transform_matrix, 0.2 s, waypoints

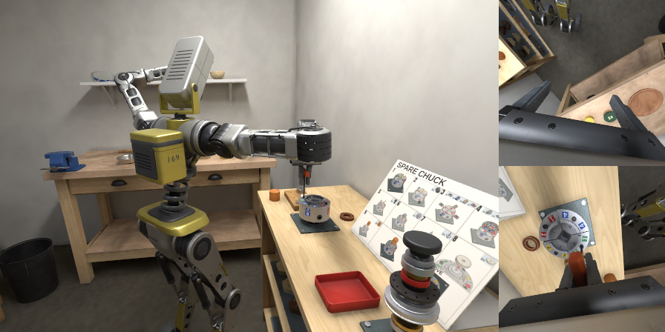R 312 -370 162, 2 2 -100, -69 72 0, 15. L 331 316 410, 0 0 -100, 0 100 0, 110. Base. Camera -552 -799 509, 74 60 -28, 62 -78 -3
right matrix: -0.719 -0.695 0.017 0.312 -0.694 0.719 0.022 -0.370 -0.028 0.004 -1.000 0.162; gripper: 0.015
left matrix: -1.000 -0.001 0.000 0.331 -0.001 1.000 -0.001 0.316 0.000 -0.001 -1.000 0.410; gripper: 0.110
base: 0.000 0.000 0.000

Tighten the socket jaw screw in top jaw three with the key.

right matrix: -0.972 -0.233 0.025 0.312 -0.232 0.973 0.010 -0.371 -0.027 0.004 -1.000 0.160; gripper: 0.000
